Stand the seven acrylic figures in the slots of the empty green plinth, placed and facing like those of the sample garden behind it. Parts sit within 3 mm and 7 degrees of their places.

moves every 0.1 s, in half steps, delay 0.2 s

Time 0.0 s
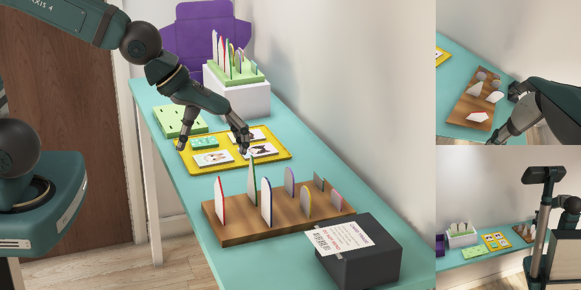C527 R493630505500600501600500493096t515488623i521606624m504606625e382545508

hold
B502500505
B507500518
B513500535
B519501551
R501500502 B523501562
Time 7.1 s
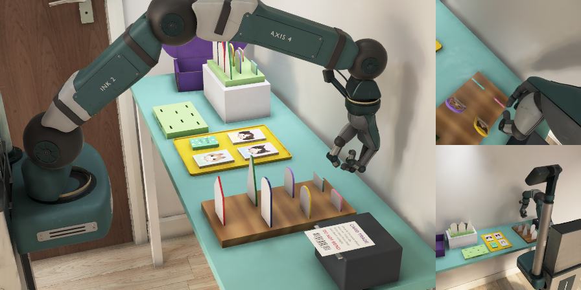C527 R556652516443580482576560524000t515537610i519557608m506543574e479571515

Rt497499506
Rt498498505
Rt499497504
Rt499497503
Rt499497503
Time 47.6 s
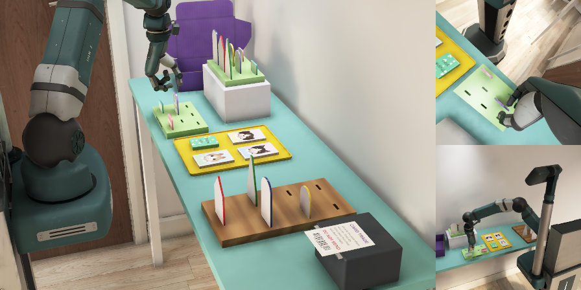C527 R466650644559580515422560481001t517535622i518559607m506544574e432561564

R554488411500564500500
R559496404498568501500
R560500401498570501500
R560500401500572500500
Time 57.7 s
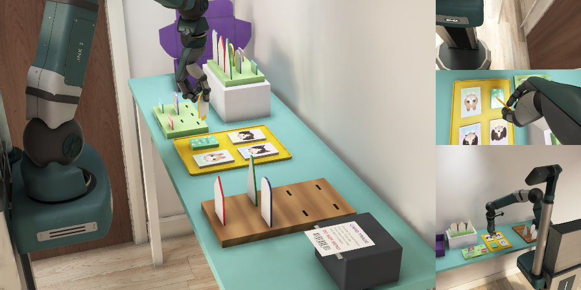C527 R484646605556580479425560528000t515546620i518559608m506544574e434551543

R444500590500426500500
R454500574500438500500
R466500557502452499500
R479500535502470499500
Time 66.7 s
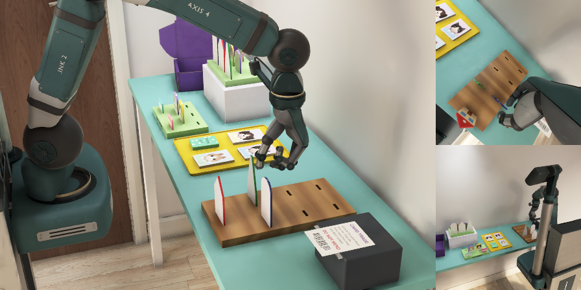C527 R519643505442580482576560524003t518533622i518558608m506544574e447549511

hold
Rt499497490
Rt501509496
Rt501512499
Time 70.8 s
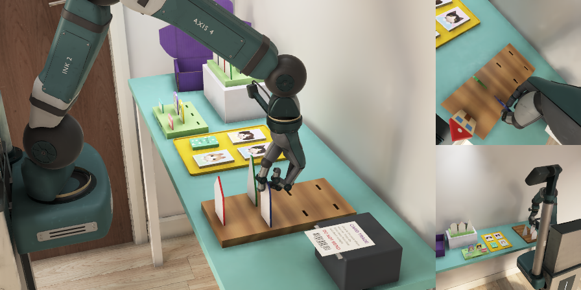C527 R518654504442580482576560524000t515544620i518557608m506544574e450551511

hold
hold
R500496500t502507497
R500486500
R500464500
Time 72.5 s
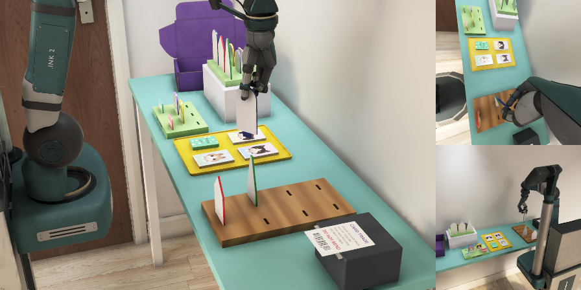C527 R508615535473580447537560571000t516546620i518559608m506544574e430545518

R456502618500414500500
R455502616500414500500
R457504615498412501500
R459504614500412500500
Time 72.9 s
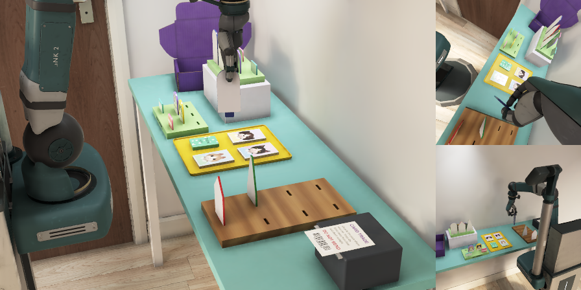C527 R501615560510580441487560579000t516546620i518559608m506544574e428545522

R458504613500414500500
R457502611500414500500
R460504612500414500500
R461510611500412500500
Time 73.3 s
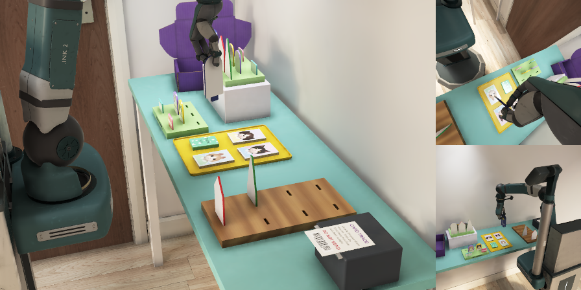C527 R493615585543580458442560555000t516546620i518559608m506544574e430546529

R462522608500412500500
R464544607500414500500
R467564604502418499500
R472572588502432499500
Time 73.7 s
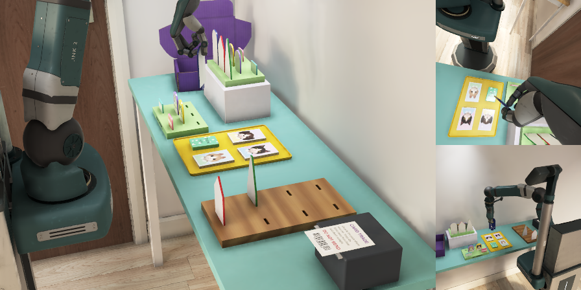C527 R486619610560580493420560509000t516546620i518559608m506544574e432549540

R479566566502446499500
R488548539500466500500
R494526519500484500500
R496510506502494499500
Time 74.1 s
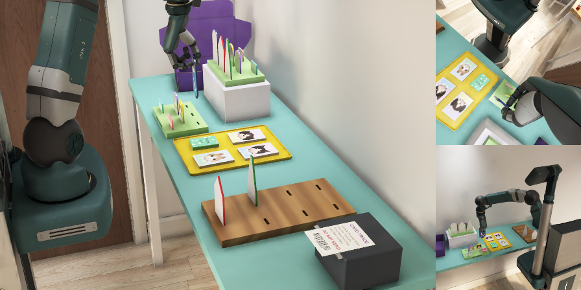C527 R481633626558580517423560477000t516546620i518559608m506544574e434553550

hold
hold
R502498499500500500500
hold
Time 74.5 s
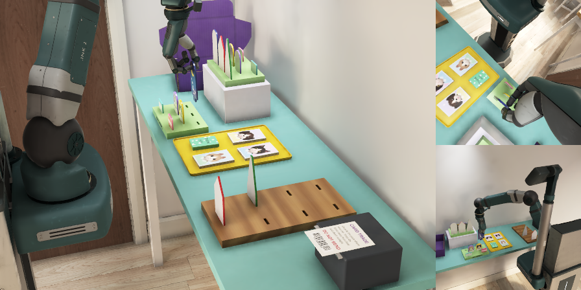C527 R481634627557580519424560475000t516546620i518559608m506544574e434553550

hold
R500500500
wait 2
R502502499
R503506501
R504516500
R505528502500502500500
R504544500
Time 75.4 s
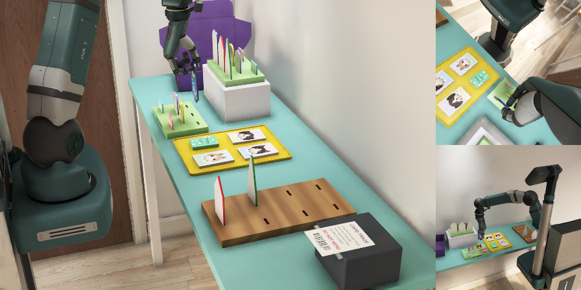C527 R481636627557580519424560475000t516546620i518559608m506544574e434554551

R502554499
R500552500
R498544501
R499532498
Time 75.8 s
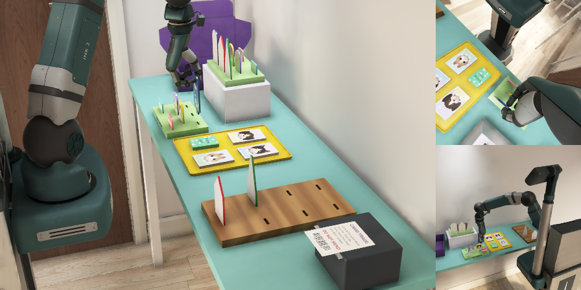C527 R482646627557580518424560476000t516546620i518559608m506544574e436556553

R500520500
R500514500
R500514500
R500514500
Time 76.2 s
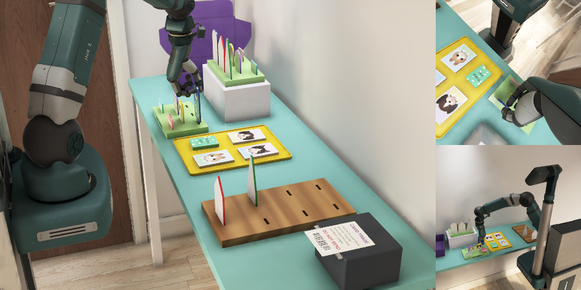C527 R482651627557580518424560476000t516546620i518559608m506544574e436557555

R500512500
R500508500
R500504500
hold
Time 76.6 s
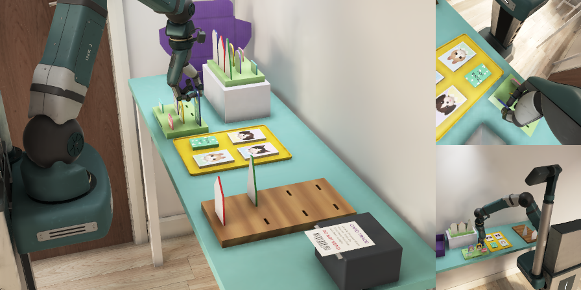C527 R482654627557580518424560476000t516546620i518558608m506544574e437557556

R502504499
hold
hold
hold
R500500500
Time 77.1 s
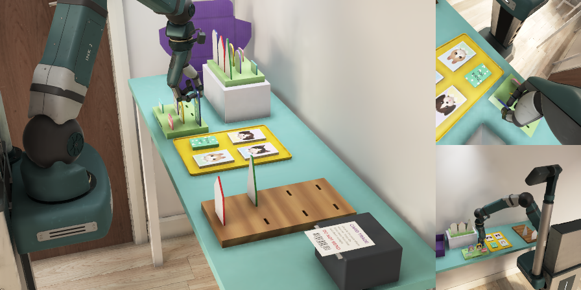C527 R482654627557580518424560476000t516546620i518558608m506544574e437557556

Rt503495500i500499500
Rt501496500
Rt500496500
Rt500495501i500501500
Rt500494502
Rt500495502
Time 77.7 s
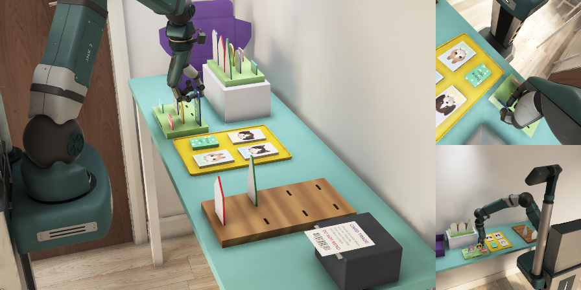C527 R482654627557580518424560476000t517541620i518558608m506544574e437558556

Rt500497501
hold
Rt501499501
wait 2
R496500497t500499500
R494498496t500499500
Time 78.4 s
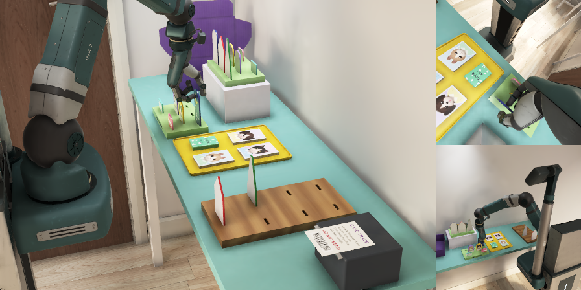C527 R482654627557580518424560476001t518535623i518559608m506544574e437557556

R495492498
R497482499
R500460500
R501442497
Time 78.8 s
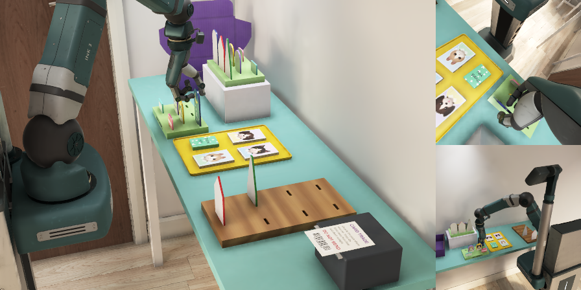C527 R481653627557580518424560476002t518534623i518559608m506544574e436557555

R501434493500504500500
R502440486500512500500
R505458466500530500500
R507480443500548500500
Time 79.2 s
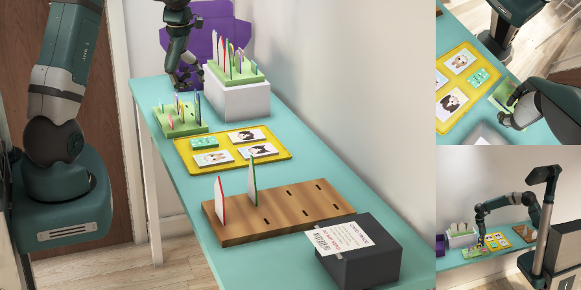C527 R481641626558580517423560478002t518534623i518559608m506544574e434554550

R511492419500568500500
R515498401498582501500
R516500394498588501500
R517500391500590500500
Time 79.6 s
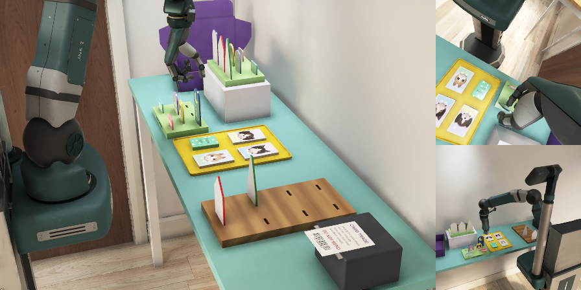C527 R483637611560580493421560510002t518534623i518559608m506544574e432549541

R519500390500590500500
R521500389498590501500
R522500386498590501500
R522498386500590500500
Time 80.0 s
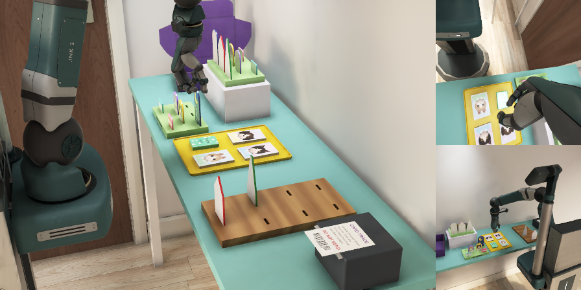C527 R486637586543580458444560557002t518534623i518559608m506544574e429546529

R523498386500590500500
R525500385500590500500
R524500383500590500500
R523498381500590500500
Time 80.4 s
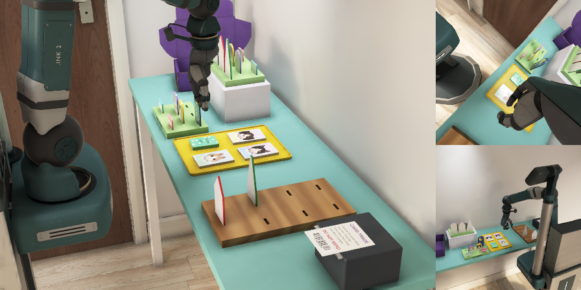C527 R489637560507580440492560580002t518534623i518559608m506544574e425544520

R523498379500590500500
R523500379500590500500
R523506379500588500500
R522512382500584500500
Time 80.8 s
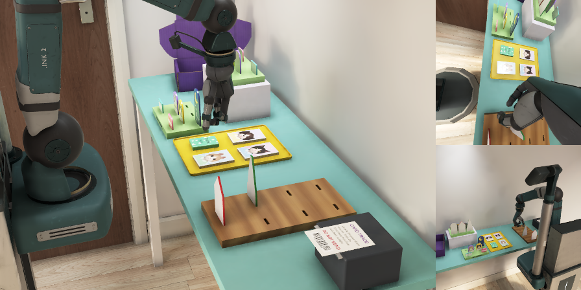C527 R492637535468580450544560567002t518534623i518559608m506544574e421544516

R517526400500570500500
R513534422500554500500
R508530454500532500500
R506520477500516500500
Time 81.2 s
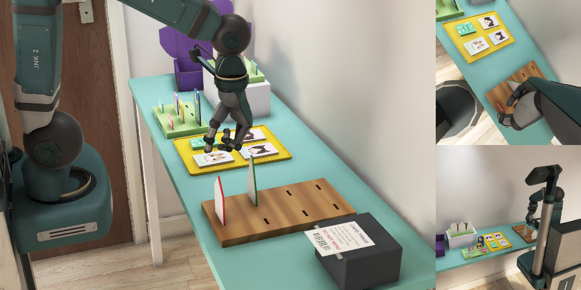C527 R495641513445580476573560532002t518534623i518559608m506544574e424544514

hold
hold
R500500500
hold
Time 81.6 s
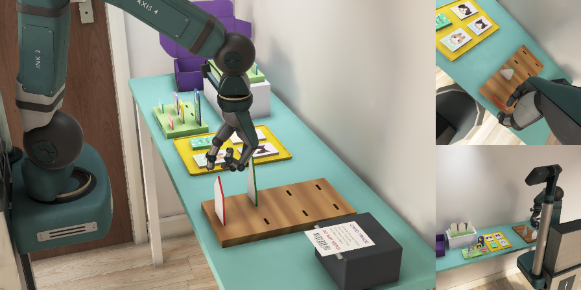C527 R496644508442580482576560523002t518534623i518559608m506544574e426544513

hold
R500502500
R500506500
R500516500
R500526500
R500532500
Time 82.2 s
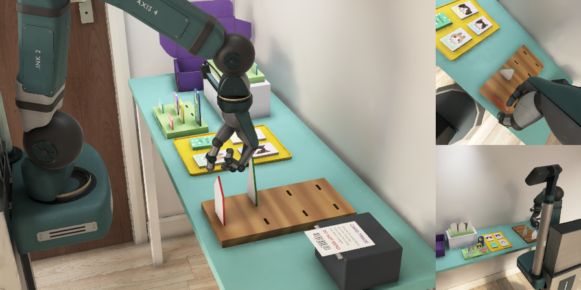C527 R496645508443580482576560524002t518534623i518559608m506544574e427544513

R500532500
R497526499
R495518498
R495510498
